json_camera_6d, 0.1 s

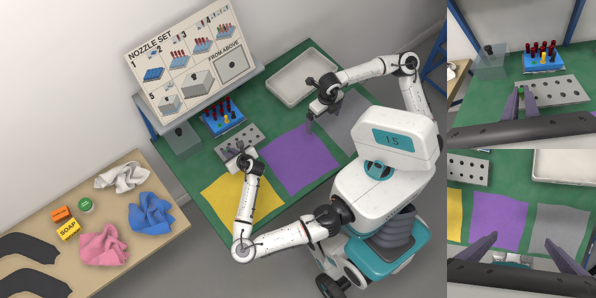R 390 -108 1815, 9 46 88, 81 -55 20, 128. L 13 9 1910, -39 -24 89, 81 -55 21, 14. Base. Camera 1763, -9 -46 -88
{"right": {"position": [0.390, -0.108, 1.815], "rotation": [-0.582, -0.694, 0.424, 0.808, -0.553, 0.204], "gripper": 0.128}, "left": {"position": [0.013, 0.009, 1.910], "rotation": [-0.444, -0.799, -0.405, 0.807, -0.553, 0.206], "gripper": 0.014}, "base": [0.000, 0.000, 0.000]}

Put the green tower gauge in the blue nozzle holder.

{"right": {"position": [0.390, -0.108, 1.815], "rotation": [-0.582, -0.694, 0.423, 0.808, -0.553, 0.204], "gripper": 0.128}, "left": {"position": [0.011, 0.001, 1.897], "rotation": [-0.445, -0.799, -0.405, 0.807, -0.554, 0.206], "gripper": 0.009}, "base": [0.000, 0.000, 0.000]}
